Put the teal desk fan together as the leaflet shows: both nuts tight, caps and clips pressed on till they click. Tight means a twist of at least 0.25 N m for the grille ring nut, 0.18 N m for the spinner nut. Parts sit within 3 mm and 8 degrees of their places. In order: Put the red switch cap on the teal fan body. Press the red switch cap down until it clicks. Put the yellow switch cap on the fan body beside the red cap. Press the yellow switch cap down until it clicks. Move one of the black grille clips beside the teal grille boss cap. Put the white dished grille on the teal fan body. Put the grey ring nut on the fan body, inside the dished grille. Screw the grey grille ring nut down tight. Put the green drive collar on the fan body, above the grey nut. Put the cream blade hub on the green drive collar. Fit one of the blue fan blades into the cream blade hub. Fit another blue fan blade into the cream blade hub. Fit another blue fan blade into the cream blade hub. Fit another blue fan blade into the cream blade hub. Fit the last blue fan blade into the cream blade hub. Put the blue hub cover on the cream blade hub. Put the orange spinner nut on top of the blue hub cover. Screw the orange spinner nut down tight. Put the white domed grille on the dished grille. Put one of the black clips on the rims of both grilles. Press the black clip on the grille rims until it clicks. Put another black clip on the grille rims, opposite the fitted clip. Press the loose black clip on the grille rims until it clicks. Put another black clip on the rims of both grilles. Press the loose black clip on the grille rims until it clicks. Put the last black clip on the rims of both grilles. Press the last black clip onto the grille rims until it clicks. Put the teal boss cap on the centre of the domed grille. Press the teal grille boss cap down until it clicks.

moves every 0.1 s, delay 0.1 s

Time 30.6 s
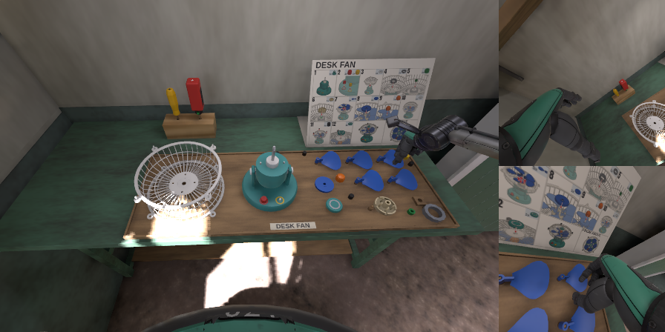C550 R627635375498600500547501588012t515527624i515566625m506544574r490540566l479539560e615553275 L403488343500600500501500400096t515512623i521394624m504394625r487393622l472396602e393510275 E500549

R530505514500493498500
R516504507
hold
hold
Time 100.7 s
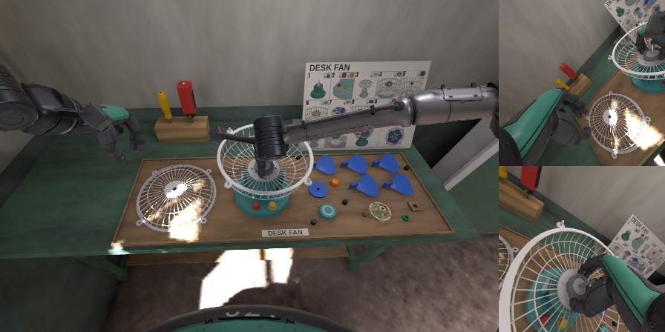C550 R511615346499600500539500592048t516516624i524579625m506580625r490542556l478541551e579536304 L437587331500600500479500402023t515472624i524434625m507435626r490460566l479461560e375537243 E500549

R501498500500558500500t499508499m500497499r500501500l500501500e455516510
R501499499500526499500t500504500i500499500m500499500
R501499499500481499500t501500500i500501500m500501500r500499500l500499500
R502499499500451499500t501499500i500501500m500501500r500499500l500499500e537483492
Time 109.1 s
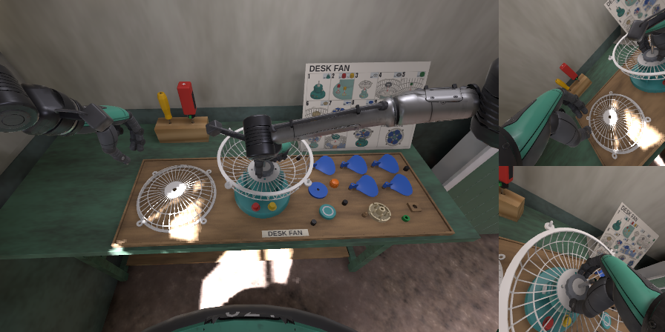C550 R511615346499600500555500583049t515515624i524578626m507579625r490541558l479541553e575537305 L437587331500600500479500402023t515472624i524434625m507435626r490460566l479461560e375537243 E500549

R500498499500530500500t501504500i500498500m500498500
R500498500500485499500t501500500i500501500m500501500r500500501l500500501
R501499500500453499500t502499500i500501500m500501500r500499501l500500501
R501499499500442500500t500499500i500502500m500502500e544482488
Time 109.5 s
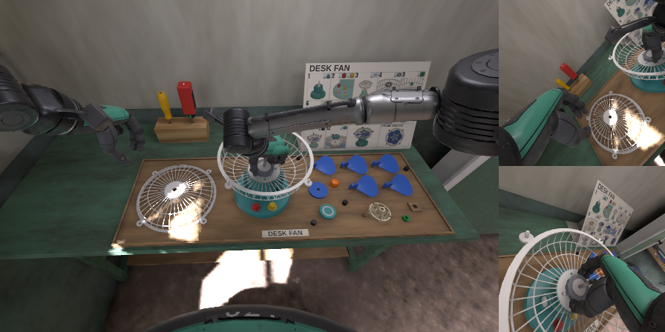C550 R511615346500600500554500584051t516513624i524579626m507580626r490541558l478541553e575537305 L437587331500600500479500402023t515472624i524434625m507435626r490460566l479461560e375538243 E500549

R501500498499440500500t500498500i500503500m500502500
R501500499499440500500t500497500i500504500m500504500e544486481
R500500499499442500500
R500501499499443501500t500498500r500500502l500500501e526484485
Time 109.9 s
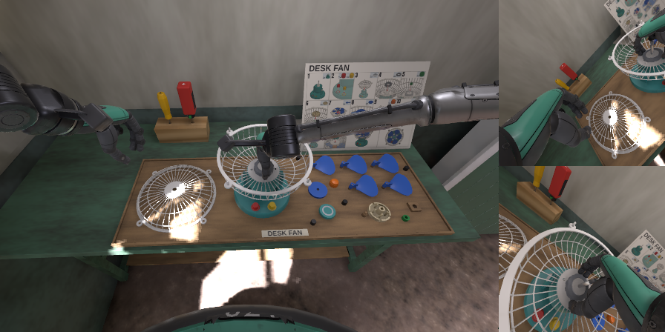C549 R511615346501600499474501597057t516511624i524583626m507583626r490541558l478541553e591531299 L437587331500600500479500402023t515472624i524434625m507435626r490460566l479461560e374538243 E500549

R501501499499450501500t499506500i500495500m500495500r500500508l501498507e512478491 Le500503499
R501499500500462501500t499506500i500495500e501475496
R500498500500472501500i500495500m500495500
R500500499500476501500t500504500i500501500m500501500
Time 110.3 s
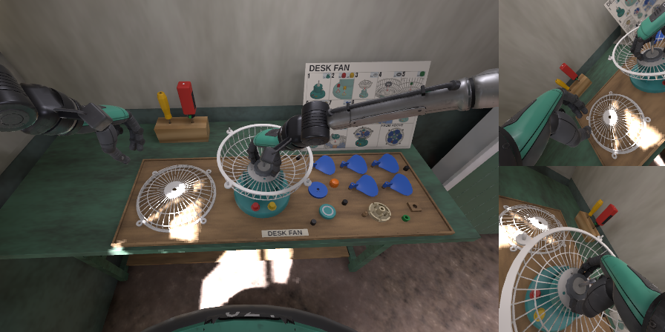C550 R511615346501600500426501567050t515515624i524581626m506580626r490541566l479539560e593522296 L437587331500600500479500402023t515472624i524434625m507435626r490460566l479461560e374538243 E500549

R500500499500477501500t499500500i500499500m500499500e500500500
R500499499500481501500t500504500i499497500m500496499r500500499l500500499
R501499500500489501500t500508499i499495499m500493498r500500497l500500497
Rl501500497
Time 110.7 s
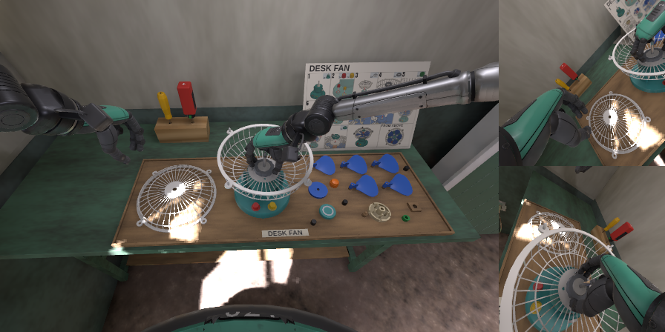C549 R511615346500600500412500547049t516516625i523580626m506580626r490541565l479539559e594524297 L437587331500600500479500402023t515472624i524434625m507435626r490460566l479461560e374538243 E500549

R500500500500499500500t499508499i500495500m500494499r500500497
Ri500495500r500500497l501501497
hold
R501500500500504500500r499500497
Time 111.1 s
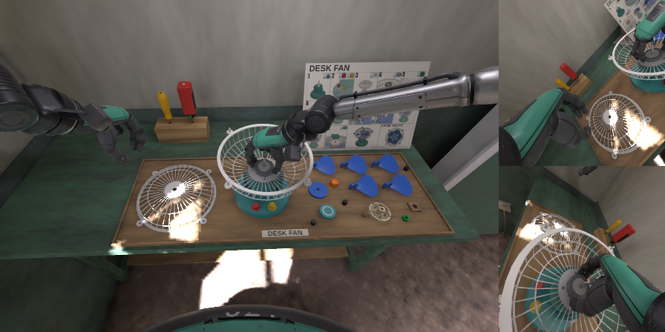C550 R511615346500600500411500546048t516516625i524579626m506580625r491541561l479540555e594525296 L437587331500600500479500402023t515472624i524434625m507435626r490460566l479461560e374538243 E500549

R501500500500513500500r499500497l500500498e498493500
R501500499500520500500e501498499
R501500500500524500500r500501497l500500498
R501499501500526500500
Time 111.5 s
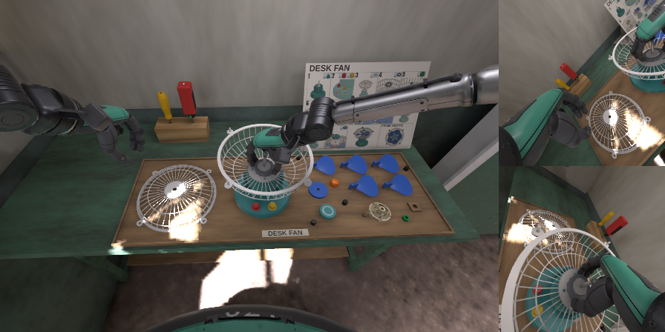C550 R511615346500600500424500565048t512517624i524579626m507581626r490541558l479540553e594524296 L437587331500600500479500402023t515472624i524434625m507435626r490460566l479461560e375538243 E500549

R501500500500498500500t504507499m500493498l500501499
hold
Rt504507499r500501499l500501499
hold
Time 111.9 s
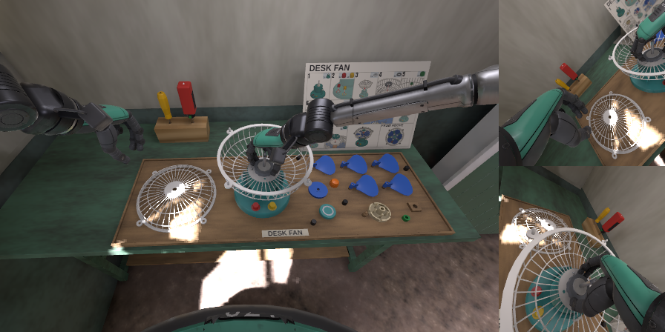C550 R511615346500600500423500564048t516517624i524579626m506580625r490542557l478541552e594523296 L437587331500600500479500402023t515472624i524434625m507435626r490460566l479461560e374538243 E500549

hold
Rt499506499i499496499m500494499r500501499l500501500
Rt500503500i500498500m500498500
Rt500499500i500501500m500501500r500499500l500500501
Rt500499500m500501500r500499501l500499500
Rt500498500i500502500m500502500
Rt500497500i500502500m500502500
Rt500496500i500504500m500504500
hold
Rt500496500i500502500m500501500r500499502l500500502
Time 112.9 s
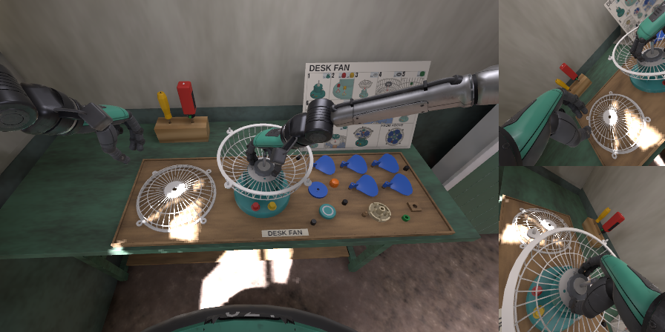C550 R511615346500600500423500564058t516512624i524584626m506586625r490542557l478541551e594523296 L437587331500600500479500402023t515472624i524434625m507435626r490460566l479461560e374538243 E500549

Rt499497500m500499500r500499506l501499503
Rl501498504
R500500500500503500500l501499505e504507499
R500501501500506500500t499502500i499499500m500498500r500500505l501499505e505511499
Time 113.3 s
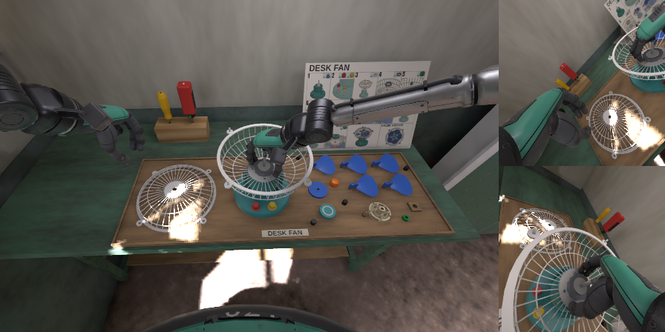C550 R511615346500600500424500565060t515510624i524585626m506585625r490541562l479539556e594524296 L437587331500600500479500402023t515472624i524434625m507435626r490460566l479461560e374538243 E500549

R501501501500509500500t500505500i499495500m500495500l500500504
R500500500500509500500t500505500m500495500l500500502
R500499500501506500500t500505500i500495500m500495500
Rt500504500i500501500m500501500
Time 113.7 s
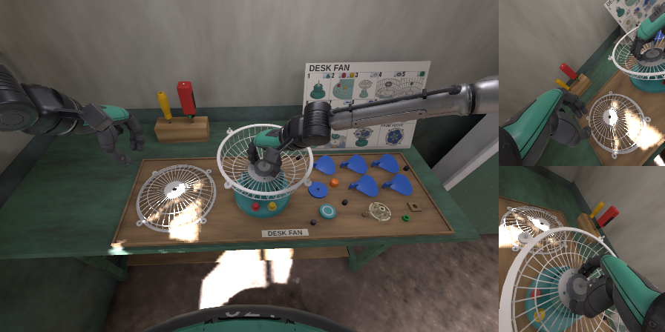C550 R511615346500600500431500573052t515514624i523581626m506581626r490540566l479539559e595527296 L437587331500600500479500402023t515472624i524434625m507435626r490460566l479461560e374538243 E500549

R501500500500501500500t500504500m500501500
Rt500502500i500498500m500498500
R500499500t501511498i500492499m500491498r500500498l500501498
Rt501520496i499487498m499486497r500500497l501500497
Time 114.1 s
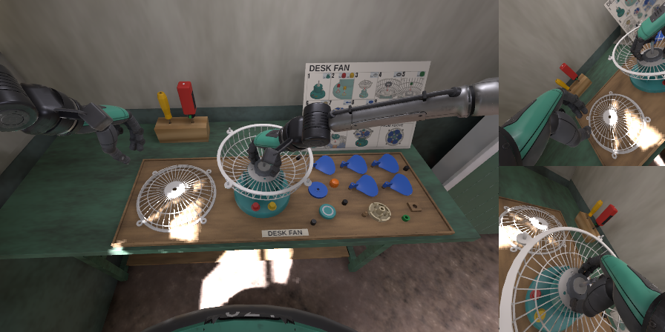C550 R511615346500600500432500573050t515517624i524581626m506582626r490540566l478539559e595527296 L437587331500600500479500402023t515472624i524434625m507435626r490460566l479461560e374538243 E500549

Rt501524495i499486498m499485496l501501497
R500499499500503500500t501525494i499486498m500485496r500500497l501501497
R500499499500507500500t502525494r500500497
R500499499500509500500m500486497l500500498
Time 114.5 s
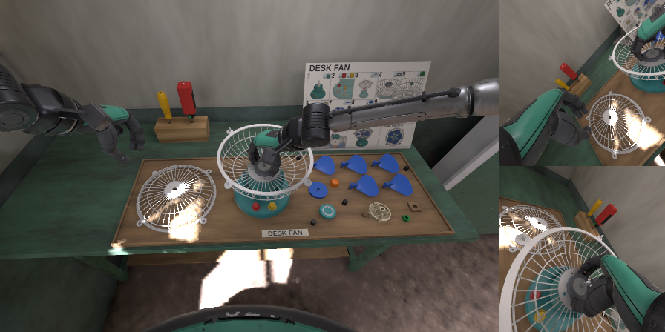C550 R511615346500600499435500576047t514517624i525579625m506580625r490541562l479540555e596528296 L437587331500600500479500402023t515472624i524434625m507435626r490460566l479461560e374538243 E500549

R500499500501510500500r500500497l500500498
R500499500501510500500
R501499500500510500500t507525494r500500497l500501498
R501499500500508500500
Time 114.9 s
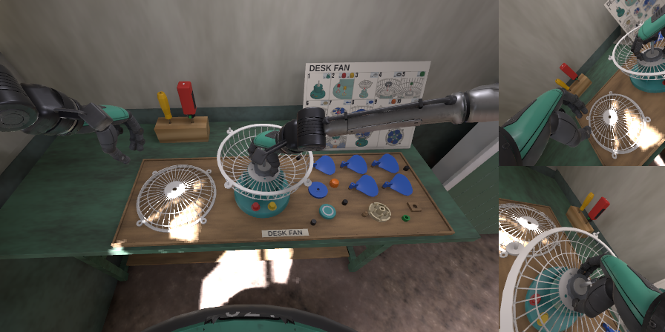C550 R511615346500600500446500584046t511518624i525579625m507580625r491540559l479540553e596530296 L437587331500600500479500402023t515472624i524434625m507435626r490460566l479461560e374538243 E500549

R501499500500506500500t509525494i497487498m499485496r499501498l500501498
R501499500500505500500
R500500500500499500500t510525494l500501499
R500500500500498500500t511525494r500501499
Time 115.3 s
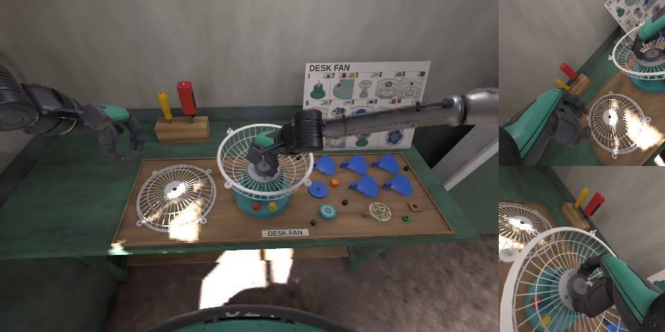C550 R511615346500600500449500586046t511518624i525579625m506580625r490541557l478542551e595531296 L437587331500600500479500402023t515472624i524434625m507435626r490460566l479461560e374538243 E500549

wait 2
Ri497486498r500501499
Rt508519497i497490499m500489498
Rt503507500i499497500m500496500
Rt500499500i500501500m500501500r500499500
Rt500499500m500501500
R500500499t501499500i500502500m500502500
Rt501498500i500502500m500502500
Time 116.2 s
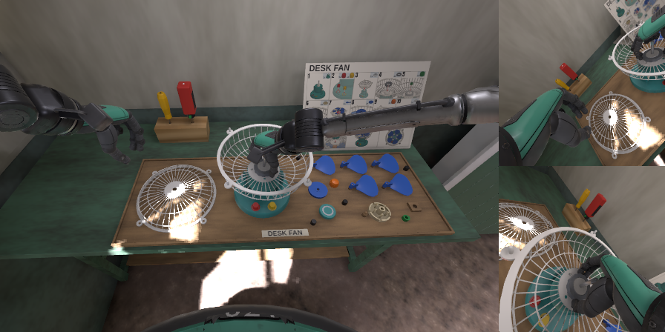C550 R511615346500600500448500586050t512515624i525581625m506582625r490542556l478542551e595531296 L437587331500600500479500402023t515472624i524434625m507435626r490460566l479461560e374538243 E500549

Rt501493500i500506500m500505500r500500502l500499501
Rt502492500m500506500r500499504l500500503
Rt502494500i499503500m500504500l500499504
Rt502498500i499500500m500500499r500499506l501497504
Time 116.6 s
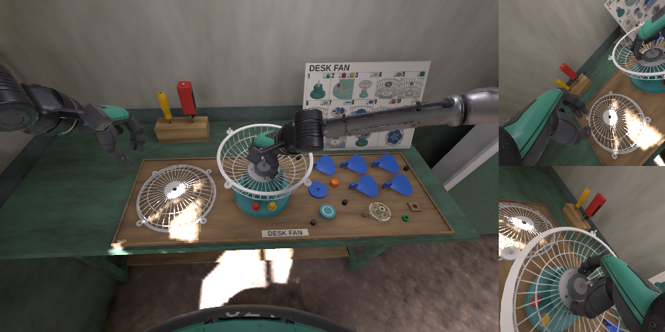C550 R511615346500600500449500586063t513509624i525586625m506587625r490541559l478542553e595531296 L437587331500600500479500402023t515472624i524434625m507435626r490460566l479461560e374538243 E500549

Rm500498500l501498505
Rr500500504
R500497500r500500502l500500502
R500489500r500500502l500500502
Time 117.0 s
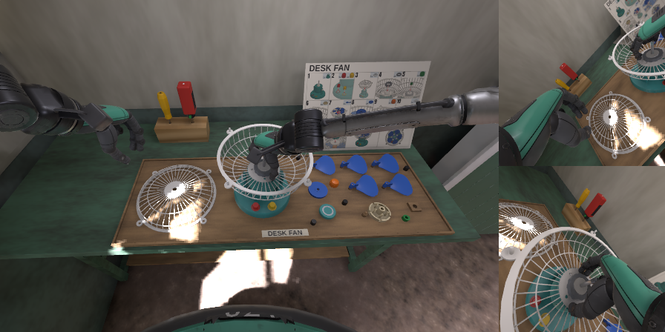C550 R511615346500600500449500586063t515508624i524586625m506586625r490540564l479539558e595531296 L437587331500600500479500402023t515472624i524434625m507435626r490460566l479461560e374538243 E500549

R501479500
R501473500
R500471500t500503500i500497500m500497500e502483496
R500472499t500509500i500491500m500492500e502484496
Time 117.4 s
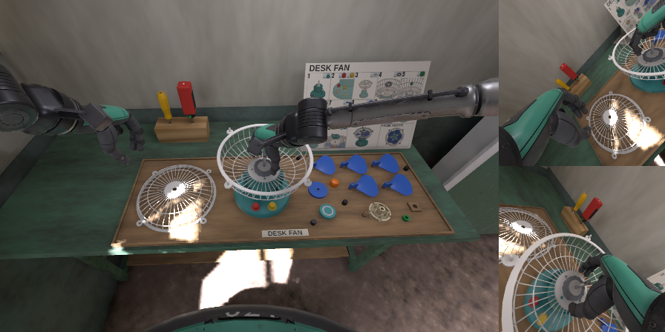C550 R511607346500600500449500586062t515508624i524586625m506586625r490540566l479539560e597526295 L437587331500600500479500402023t515472624i524434625m507435626r490460566l479461560e374538243 E500549

R503475499t500512500i500488500m500488500e505487494
R514479498500501500500t500512500i500488500m500488500e513488488
R527485494t500510500i500495500m500495500
R541487492500502500500t500502500i500495500m500495500
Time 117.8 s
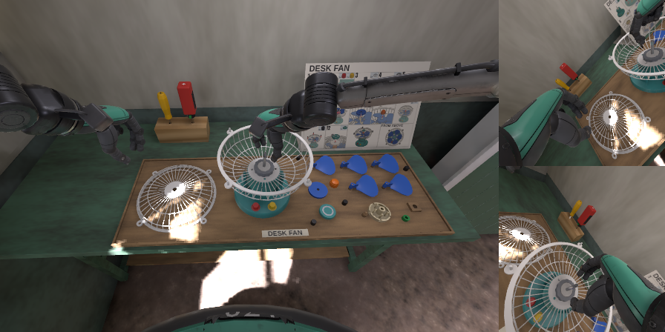C550 R515597345500600500449500586037t515520624i524573625m506573626r490540566l479539560e603521290 L437587331500600500479500402023t515472624i524434625m507435626r490460566l479461560e375538243 E500549

R551492489t500502500i500496500m500496500
R557497488499502500500t500501500i499498500m500497500
R558501488499502500500t501511498i499494499m500494498r500500498l500500498e535508454
R557506488500502499500t501500500i500499500m500499500r499500500l501500500e531513453
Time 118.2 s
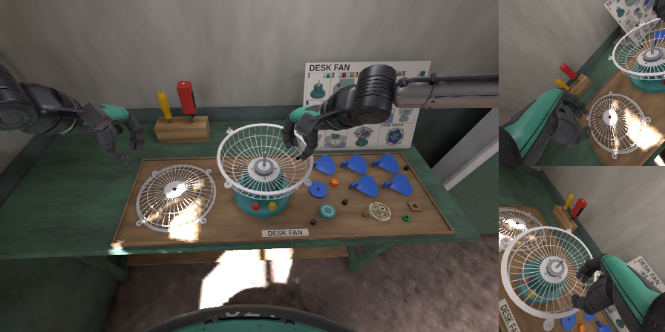C550 R535594341499600500451499587030t515524624i524569625m506569625r490540566l479539560e618523273 L437587331500600500479500402023t515472624i524434625m507435626r490460566l479461560e374538243 E500549

R556510489500502499500t501506499i500496499m500496499r500500499l500500499e527522452
R555514489499502499500t500497501i500502501m500502501r500500501l500500501
R555518489499502500500i500502500
R554520489500502500500
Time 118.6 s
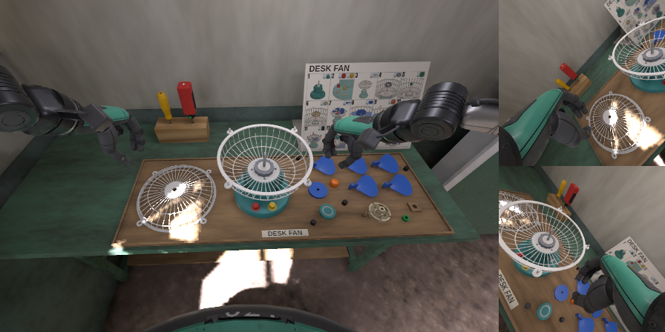C550 R558599336500600500454500589024t516528624i523567625m506566625r490540565l479539559e628532254 L437587331500600500479500402023t515472624i524434625m507435626r490460566l479461560e374538243 E500549

R553524489500502500500
R550527489500502500500
R549530489499502500500
R548533490499502499500
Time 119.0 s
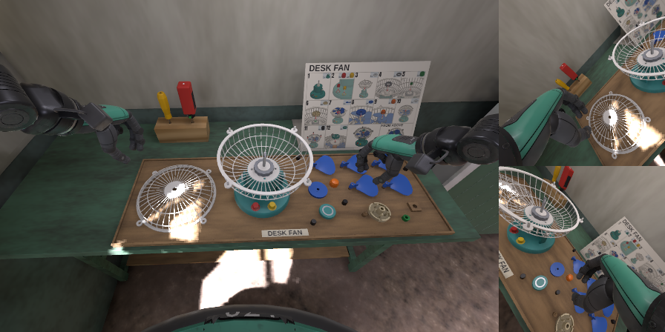C550 R579609332499600500456499590027t515526624i524568625m506568625r490540566l478539560e630538239 L437587331500600500479500402023t515472624i524434625m507435626r490460566l479461560e374538243 E500549

R546535490500502499500
R544536490500502500500
R543537490500502500500
R541538491500502500500
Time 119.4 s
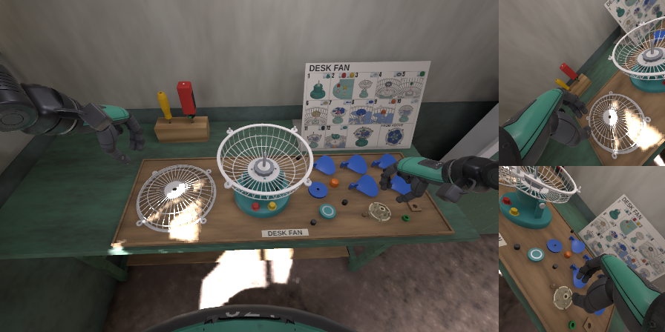C550 R598624328499600500459500591027t515526624i524568625m506568625r490540566l478539560e631539234 L437587331500600500479500402023t515472624i524434625m507435626r490460566l479461560e374538243 E500549

R538537491500502500500
R531531492
R523523494500501499500
R513512497
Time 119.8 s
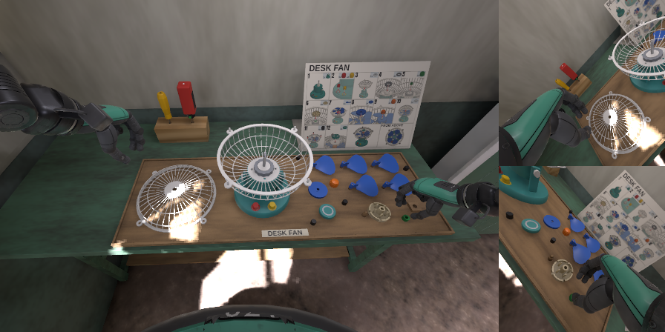C550 R613638325499600500461500592027t515526624i524568625m506568625r490540566l478539560e630540237 L437587331500600500479500402023t515472624i524434625m507435626r490460566l479461560e374538243 E500549

hold
hold
hold
R499506500
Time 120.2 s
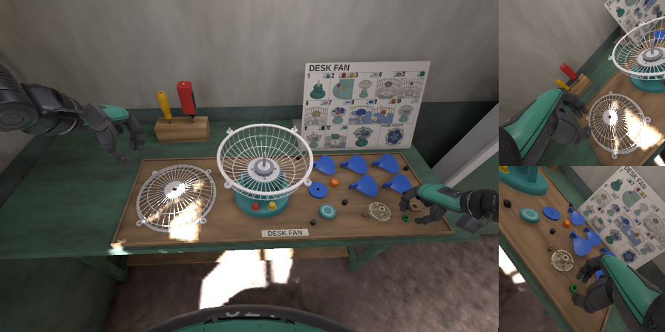C550 R615640324500600500462500592027t515526624i524568625m506568625r490540566l478539560e631540238 L437587331500600500479500402023t515472624i524434625m507435626r490460566l479461560e374538243 E500549

R499512500
R499514499
R500512500
R499507500
